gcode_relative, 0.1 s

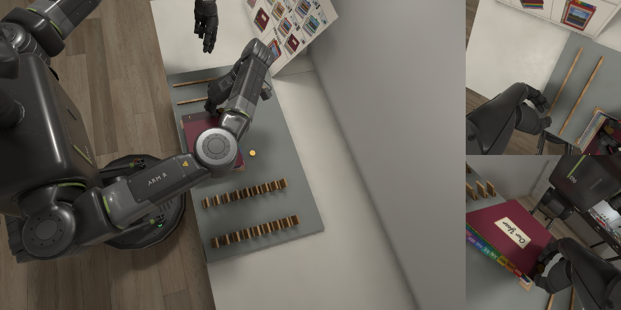R 487 5 882, 0 0 -100, -100 2 0, 27, tips 15 26 124, 24 68 125, 7 68 125, -10 40 66, -22 39 59. L 519 201 947, -44 -59 -67, -42 -53 74, 15, tips 15 -32 125, 24 -62 126, 6 -62 126, -10 -41 66, -21 -40 59. Base. Camera 292 -346 1592, 22 25 -94, 90 -42 9

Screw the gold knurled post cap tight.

T1 G91 G1 X0.3 Y-0.7 Z0.0 A0.0 B0.1 C-0.9 S22.4
T1 M100 (thumb) -0.2 2.9 0.0
T1 M100 (index) 0.0 -3.0 0.0
T1 M100 (middle) 0.0 -4.2 0.8
T2 G91 G1 X0.0 Y0.0 Z0.0 A0.0 B0.0 C0.0 S14.5
